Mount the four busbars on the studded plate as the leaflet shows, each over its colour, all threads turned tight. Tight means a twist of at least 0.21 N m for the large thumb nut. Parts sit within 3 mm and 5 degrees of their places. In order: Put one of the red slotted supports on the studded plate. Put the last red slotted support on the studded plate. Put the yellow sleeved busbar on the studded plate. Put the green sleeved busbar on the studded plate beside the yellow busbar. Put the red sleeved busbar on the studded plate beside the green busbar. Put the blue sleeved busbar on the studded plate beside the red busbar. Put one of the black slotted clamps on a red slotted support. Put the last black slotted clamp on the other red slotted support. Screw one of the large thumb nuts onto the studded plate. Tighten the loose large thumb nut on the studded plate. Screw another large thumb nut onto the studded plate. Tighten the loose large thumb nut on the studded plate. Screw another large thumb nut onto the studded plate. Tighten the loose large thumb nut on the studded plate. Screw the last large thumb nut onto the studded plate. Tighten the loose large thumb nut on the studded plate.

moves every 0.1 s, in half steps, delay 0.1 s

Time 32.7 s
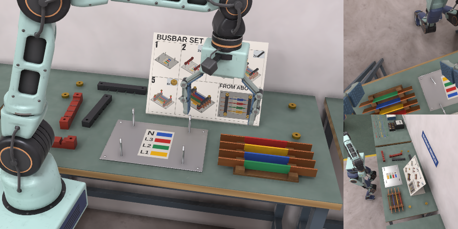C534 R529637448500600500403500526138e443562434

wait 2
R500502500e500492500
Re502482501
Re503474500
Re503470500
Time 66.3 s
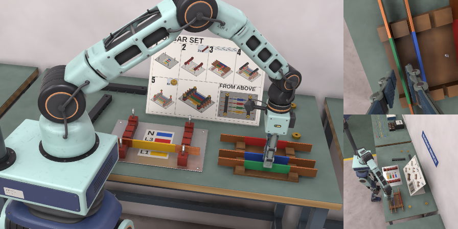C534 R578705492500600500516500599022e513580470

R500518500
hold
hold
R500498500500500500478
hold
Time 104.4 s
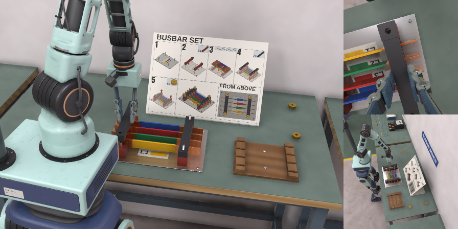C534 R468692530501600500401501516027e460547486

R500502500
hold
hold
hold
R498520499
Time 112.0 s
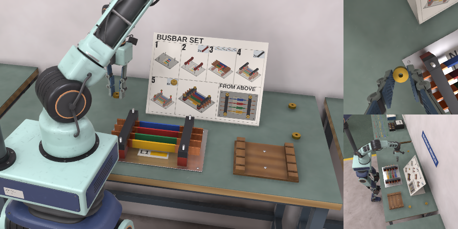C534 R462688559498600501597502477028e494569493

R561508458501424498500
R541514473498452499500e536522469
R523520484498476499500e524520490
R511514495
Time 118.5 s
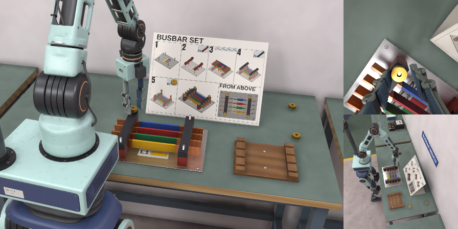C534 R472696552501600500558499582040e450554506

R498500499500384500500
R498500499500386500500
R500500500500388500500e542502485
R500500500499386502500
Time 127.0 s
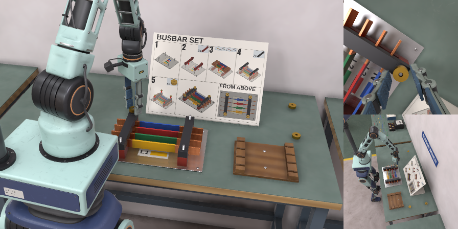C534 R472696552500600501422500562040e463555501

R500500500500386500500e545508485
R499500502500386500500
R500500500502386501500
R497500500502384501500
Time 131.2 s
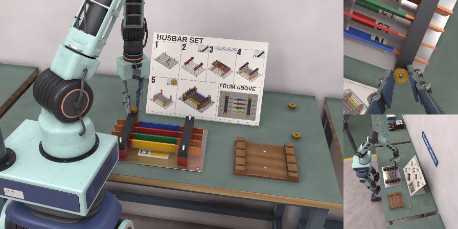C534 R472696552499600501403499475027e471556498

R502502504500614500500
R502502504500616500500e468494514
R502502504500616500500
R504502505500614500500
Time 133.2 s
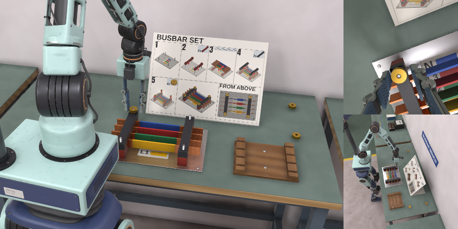C534 R473696552500600500597500475040e440557511

R498500499500500500500
hold
hold
hold
R500500500500450500500e522496493
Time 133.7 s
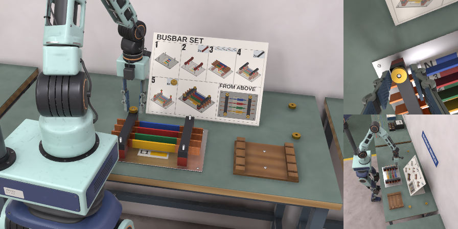C534 R472696552500600499597499475040e440556510

R499500502500402500500
R502500501500384500500
R500500500500382500500
R498500499500382500500
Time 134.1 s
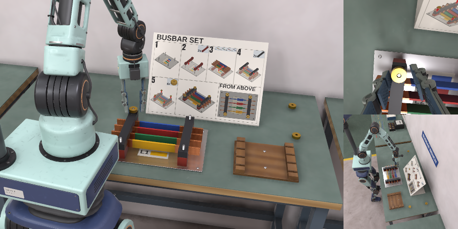C534 R472696552501600500591499543040e447555508

R498500499500384500500
R499500502500384500500
R499500502500384500500
R500500500500380500500e546500483
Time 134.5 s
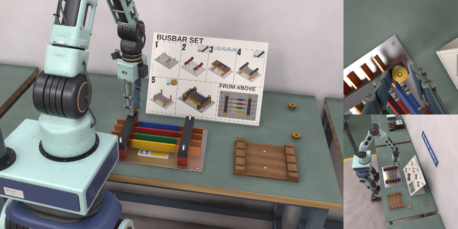C534 R472696552501600501525499597040e454554505

R498500499499380502500
R500500500499384502500
R500500500502384501500
R500500500502384501500
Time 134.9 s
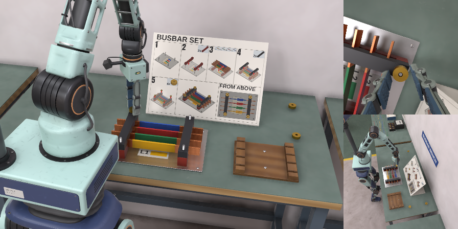C534 R472696552500600501440500580040e463555502

R500500500500384500500
R499500502500382500500
R498500499500384500500
R500500500500382500500
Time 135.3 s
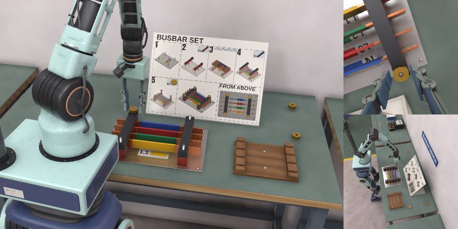C534 R472696552499600500400499504040e471556499

R500500500502384501500
R500500500502384501500
R500500500500382500500
R498500499500384500500e544520487
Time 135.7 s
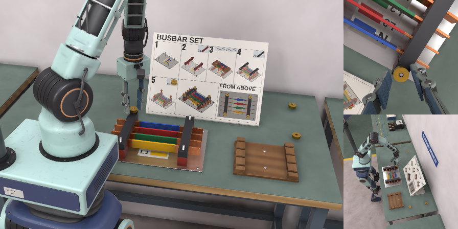C534 R472696552499600500434499425040e480559497

R499500502502384501500
R500500500503384500500
R500500500503382500500
R498500499500382500500
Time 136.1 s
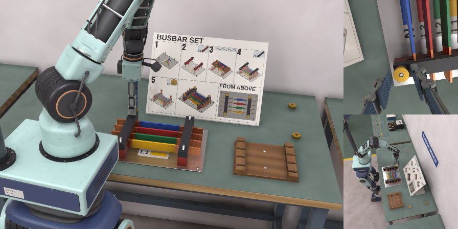C534 R472696552500600499516500401040e489564493

R500500500500382500500e546532486
R500502500503384500500
R500502500503386500500
R499500502500408500500
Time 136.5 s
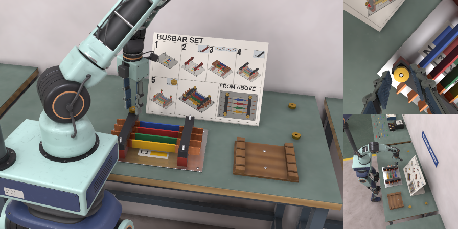C534 R472696552500600500586499449040e498570490

R500500500500432500476
R500500500500464500500
hold
hold
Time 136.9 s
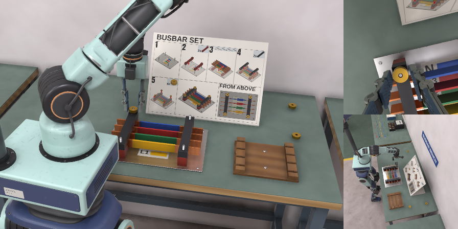C534 R472696552501600499599499490028e501573490

hold
hold
hold
hold
R500500500500550500500
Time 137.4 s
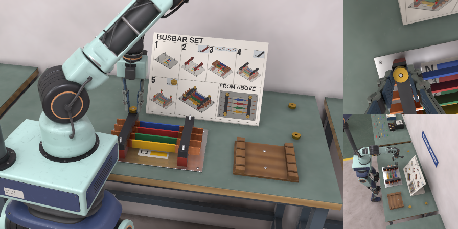C534 R472696552501600499599499489027e500573490

R500500500500598500500e471476509
R500500500500616500500
R500500500499620502500
R499500502499616502500
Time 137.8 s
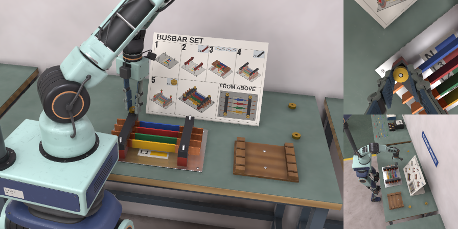C534 R472696552500600499570499428027e493567492

R499500502497618500500
R499502502498620499500
R499502502498618499500e461480514
R499502502497620500500
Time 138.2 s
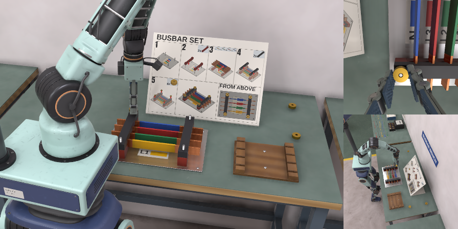C534 R472696552499600500488500401027e484561495

R499502502497616500500
R499502502497618500500
R500502503497618500500
R500502503499618502500
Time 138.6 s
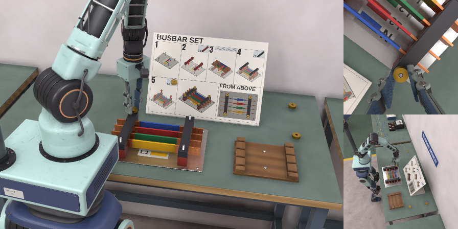C534 R472696552499600500416499446027e475558498

R500502503500620500500
R500502503500620500500
R502502501499620502500e469494513
R502502501499618502500
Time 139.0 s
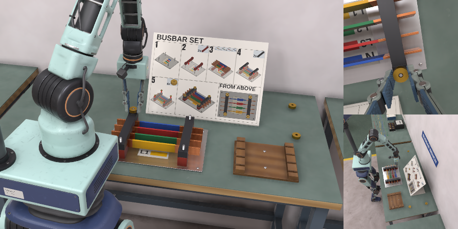C534 R472696552500600501405499532027e466555501

R503502502500616500500
R503502502498618499500
R503502502498620499500
R504502501498618499500
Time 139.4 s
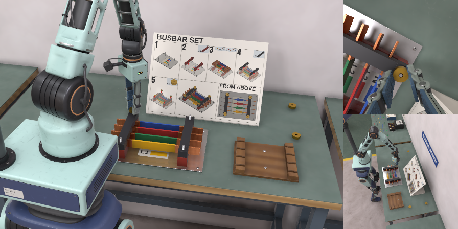C534 R472696552500600501465499594027e458555504

R504502501498620499500e466500513
R504502501498618499500
R504502501498614499500
R504502501498592499500
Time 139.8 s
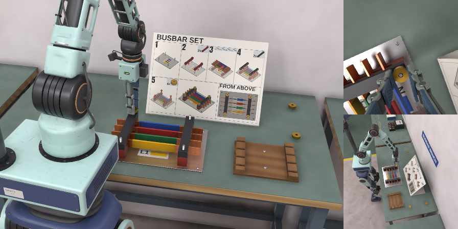C534 R472696552500600501550499587027e451555506

R504502501498568499500
R500500500500494500500
hold
hold
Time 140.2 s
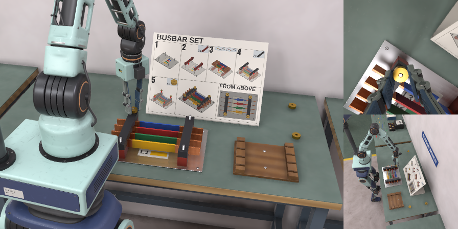C534 R472696552500600500570500572027e449555507

hold
hold
R502500501500512500500
R502500501500524500500
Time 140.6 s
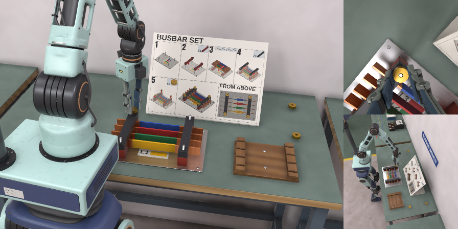C534 R472696552500600500569500572027e449555507

R502500501500522500500
hold
hold
R500500500500504500513
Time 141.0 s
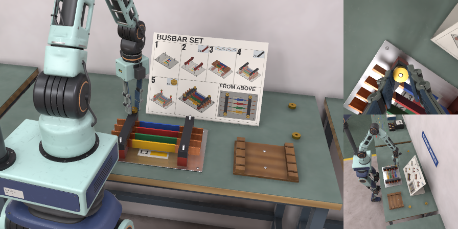C534 R472696552500600500576500565027e449555507

hold
hold
hold
R500498500
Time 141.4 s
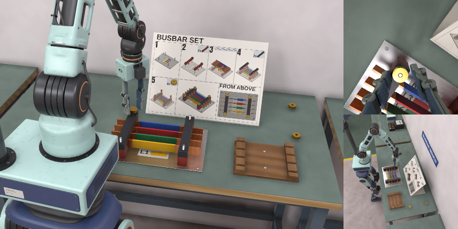C534 R472696552500600500577500564040e449555507

R499484502
R495470507500498500500
R478470524500494500500
R460480547500490500504
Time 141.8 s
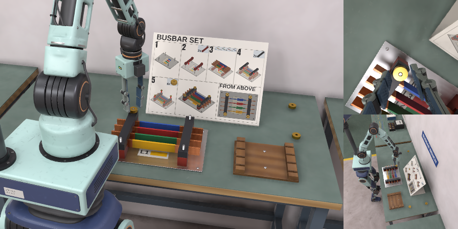C534 R471692554500600500576500564040e447553505

R440490572500484500500
R425496589500478500500
R418500596500474500500
R416500600500470500500
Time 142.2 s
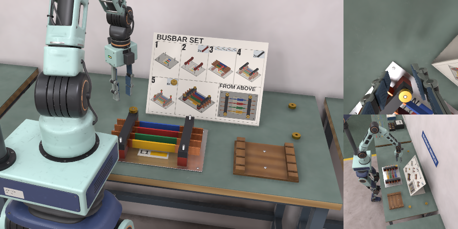C534 R457690570500600500567500574044e440558512

R416500600500466500500
R417502598500466500500
R417502598503466500500e477552550
R416502600503466500500
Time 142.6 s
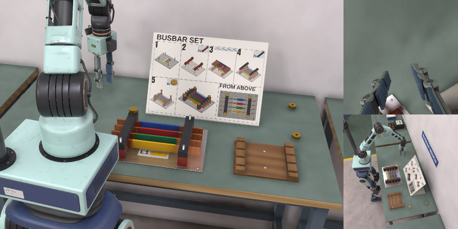C534 R439690592501600499547501588044e434569524

R418506599502468501500
R418514599502470501500
R425524589502474501500
R437532576503480500500
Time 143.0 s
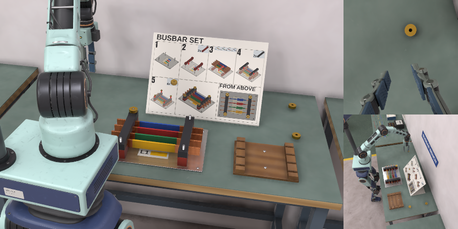C534 R421692613501600499525501597044e427587536

R457538555503486500500
R472542537503492502500
R486536520503496502500
R497526508
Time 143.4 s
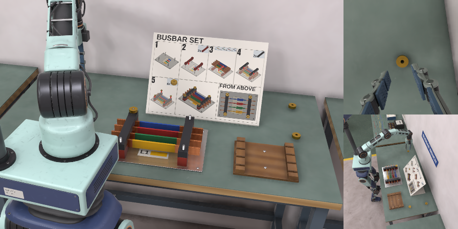C534 R412700623501600499515501599044e424602542

R499514502
hold
hold
hold
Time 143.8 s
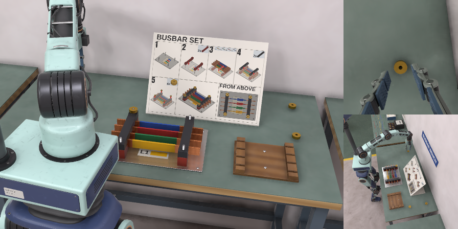C534 R412703624501600500515500599044e424602542

R500522500
R497542500
R497546500
R497534500
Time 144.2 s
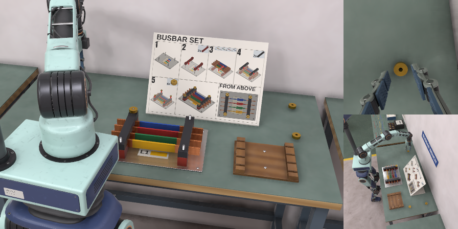C534 R412709624501600500515500599044e423606544

R500516500
R500506500
hold
R501500498500500500472
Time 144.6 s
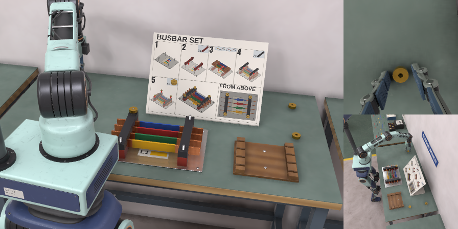C534 R411712624501600500515500599044e423608544

hold
hold
hold
hold
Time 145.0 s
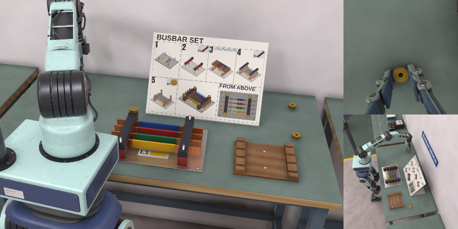C534 R412712624501600500515500599028e423608544

hold
hold
hold
R502470497500484500500
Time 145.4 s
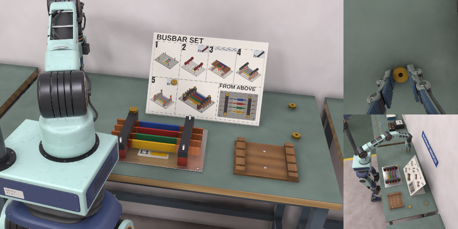C534 R412712624501600500515500599028e423608544

R508440489500466500500
R529422466500444500500
R550424442500424500500
R567436422500412500500
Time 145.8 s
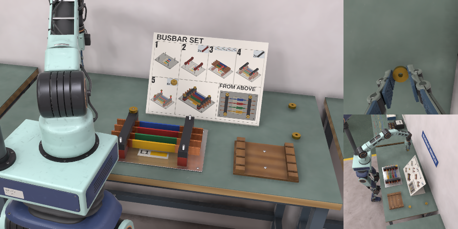C534 R417698617501600502475499597028e429589538

R576452409498408499500e575398442
R580468403498408499500
R583476402497406500500
R586484399496406499500
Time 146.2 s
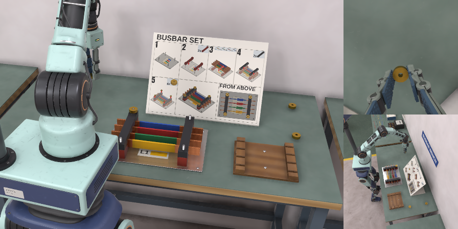C534 R435690596500600502419499558028e445569524

R584490400498408499500
R583496402498408499500
R584496400498408499500
R586498402498408499500
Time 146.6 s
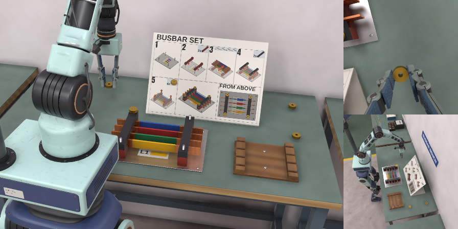C534 R453688575500600502400500492028e459559509

R583500402498408499500
R584500400498406499500
R586500402498406499500
R586498402500406500500
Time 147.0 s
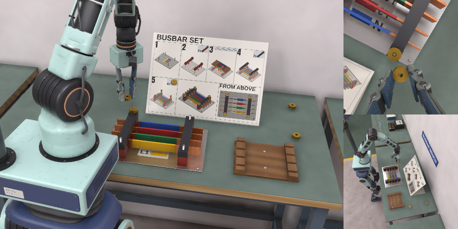C534 R471688553499600501428500431028e471553493

R586500399500406500500
R584500400498408499500e545494419
R585500403498408499500
R586500402500406497500
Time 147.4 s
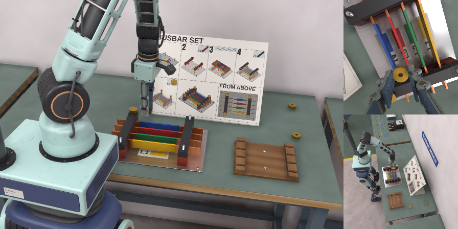C534 R489688532499600500490500401028e480552475

R586500402501408498500
R581500405501412498500
R576502412498418499500
R563504427498432499500
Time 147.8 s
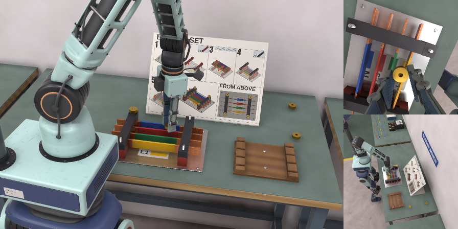C534 R507688511499600500552501415028e486553457

R551508441500446497500
R532514461500466497500
R517518480498484499500
R507514493
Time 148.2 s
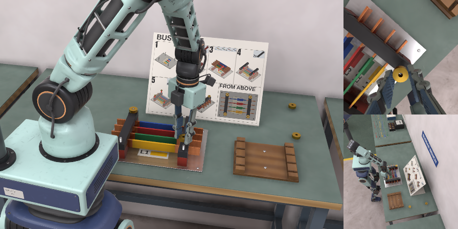C534 R514691502499600499574500433028e490556449

hold
R500500500
hold
hold
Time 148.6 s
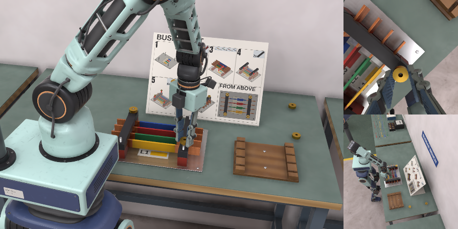C534 R515692501499600499574500433028e491557449

R500502500
R498506499501502498500
R497508498
R497508498
R500510500
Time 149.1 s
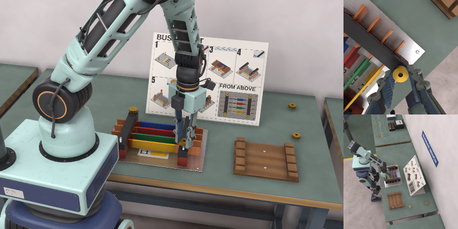C534 R514693501500600499573499432028e491557450

R500510500
R500510500
R500510500
R500508500
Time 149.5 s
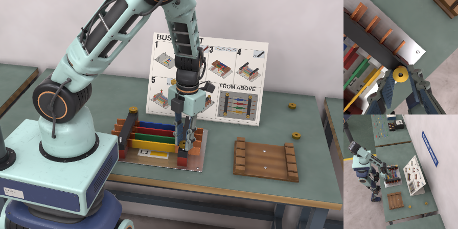C534 R514696501500600499573499432028e492558451

hold
hold
R502504501500548500500
R500504500500596500500
R500504500499614502500
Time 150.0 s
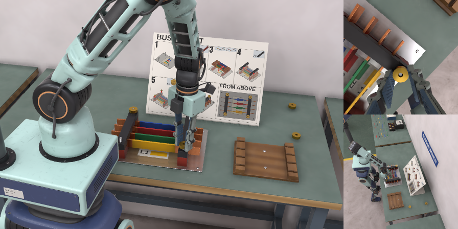C534 R514696501500600499555499417028e490556454

R500504500499616502500
R500502500499616502500
R500502500500616500500
R500502500499618502500
